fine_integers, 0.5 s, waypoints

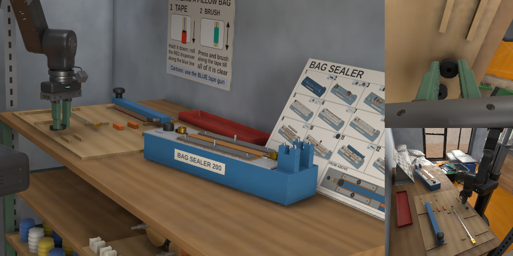R 442 127 40, -1 0 -100, -99 -11 1, 23. Base. Camera -607 -1275 461, 73 64 -24, 67 -75 4
44151,12727,4021,23398,-20853,-61,2311,0,0,0

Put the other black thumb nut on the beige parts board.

44168,13010,2621,23417,-20887,-103,3811,7,46,-3
